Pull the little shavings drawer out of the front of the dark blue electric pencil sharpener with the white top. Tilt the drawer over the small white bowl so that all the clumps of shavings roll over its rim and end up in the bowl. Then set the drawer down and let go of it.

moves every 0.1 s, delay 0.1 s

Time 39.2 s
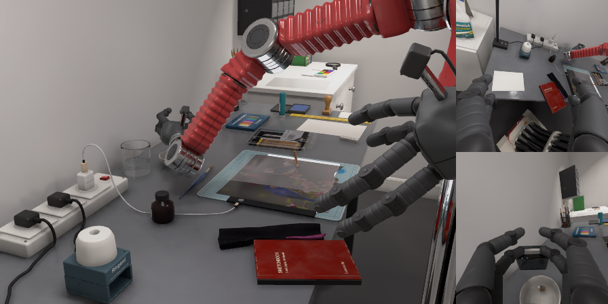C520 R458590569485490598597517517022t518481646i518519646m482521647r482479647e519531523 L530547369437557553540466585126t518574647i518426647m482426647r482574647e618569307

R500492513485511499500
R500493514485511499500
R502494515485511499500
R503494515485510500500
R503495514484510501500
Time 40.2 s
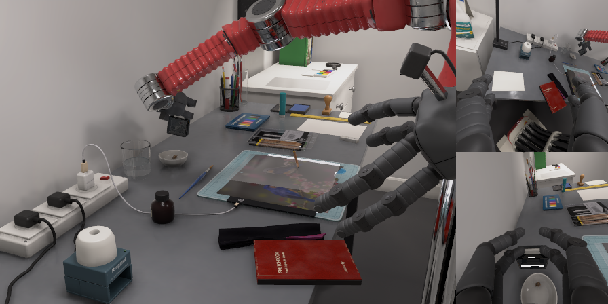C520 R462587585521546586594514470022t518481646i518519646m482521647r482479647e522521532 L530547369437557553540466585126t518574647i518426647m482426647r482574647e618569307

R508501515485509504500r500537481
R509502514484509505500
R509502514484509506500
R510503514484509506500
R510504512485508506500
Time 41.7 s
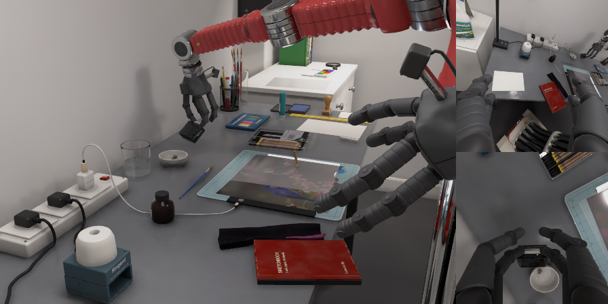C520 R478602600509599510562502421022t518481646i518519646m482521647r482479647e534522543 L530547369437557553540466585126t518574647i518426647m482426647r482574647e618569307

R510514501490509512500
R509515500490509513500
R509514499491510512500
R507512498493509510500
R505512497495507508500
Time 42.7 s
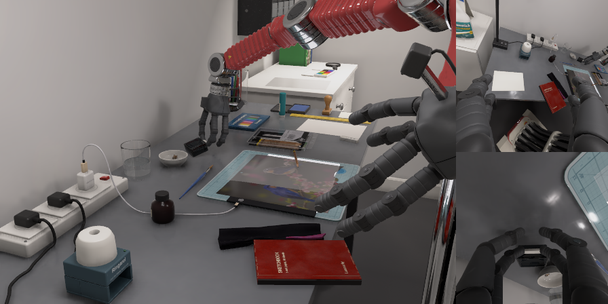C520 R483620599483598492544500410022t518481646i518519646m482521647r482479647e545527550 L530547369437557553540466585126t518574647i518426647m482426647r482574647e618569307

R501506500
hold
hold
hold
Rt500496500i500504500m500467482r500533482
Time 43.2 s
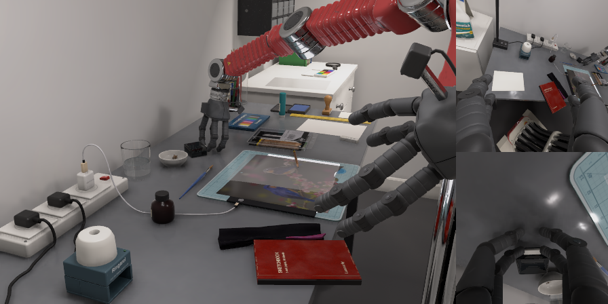C520 R483621598483598492544500410022t518481646i518519646m482521647r482479647e544530549 L530547369437557553540466585126t518574647i518426647m482426647r482574647e618569307

Rt500492500i500507500m500471484r500529484
Rt500490500i500510500m500475486r500525486
Rt500489500i500511500m500480489r500520489
Rt500489500i500512500m500486492r500514492
Rt500489500i500512500m500492494r500508494
R500499500t500488500i500512500m500499497r500501497
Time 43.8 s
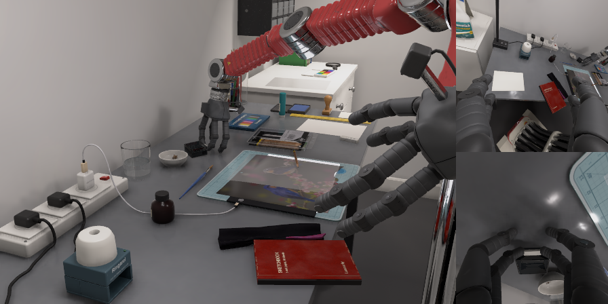C520 R483621598484598492544500410052t518466647i518533647m482521644r482479644e544530549 L530547369437557553540466585126t518574647i518426647m482426647r482574647e618569307

Rt500492500m500503499r500497499
Rm500507501r500494501
Rm500510503r500490503
Rm500515504r500485504
Rm500515503r500485503
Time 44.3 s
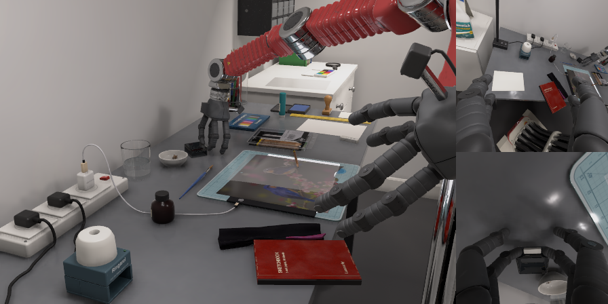C520 R483621599484598492544500410071t518456647i518543647m482532645r482468645e544530548 L530547369437557553540466585126t518574647i518426647m482426647r482574647e618569307

Rm500512502r500488502
hold
hold
hold
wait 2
R503493502
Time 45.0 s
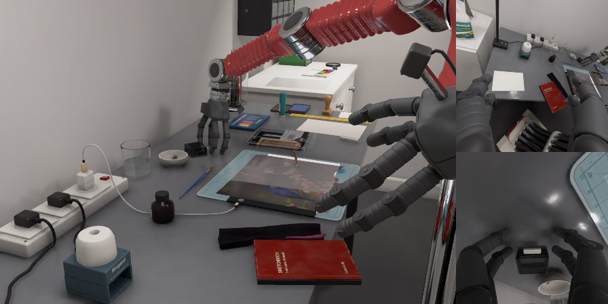C520 R483621598484598492544500410071t518456647i518543647m482543647r482457647e544530548 L530547369437557553540466585126t518574647i518426647m482426647r482574647e618569307

R505485503
R506473503
R505465502
R505457502
R503455501
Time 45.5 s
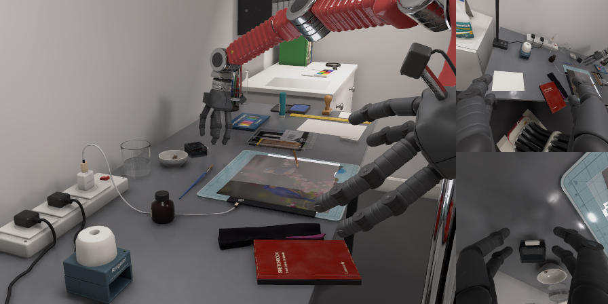C520 R485607600484598492543500410071t518456647i518543647m482543647r482457647e551513556 L530547369437557553540466585126t518574647i518426647m482426647r482574647e618569307

R502462501
R500473500
R500486499
R500495500
hold
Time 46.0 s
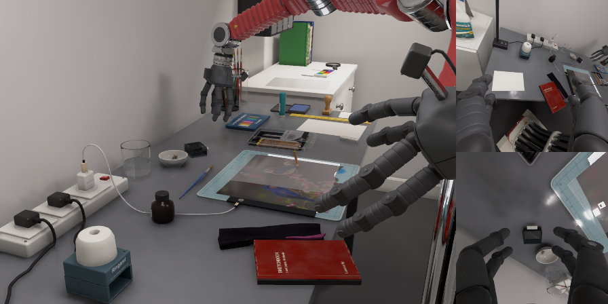C520 R486595600484598492543500410071t518456647i518543647m482543647r482457647e554504558 L530547369437557553540466585126t518574647i518426647m482426647r482574647e618569307

R500499500
hold
hold
hold
hold
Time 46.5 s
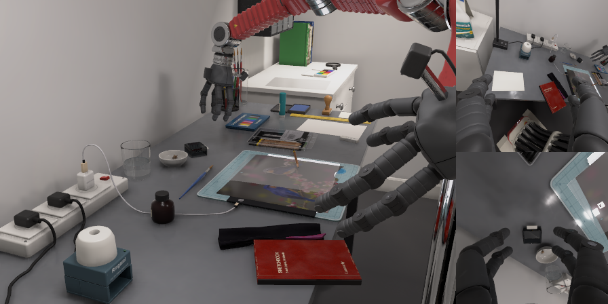C520 R486595600484598492544500410071t518456647i518543647m482543647r482457647e554504558 L530547369437557553540466585126t518574647i518426647m482426647r482574647e618569307

hold
hold
hold
hold
hold
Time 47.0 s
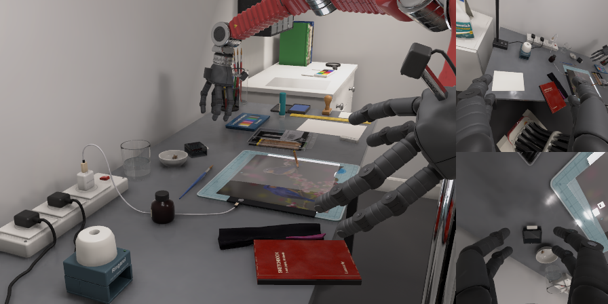C520 R486595600484598492544500410071t518456647i518543647m482543647r482457647e554504558 L530547369437557553540466585126t518574647i518426647m482426647r482574647e618569307

done
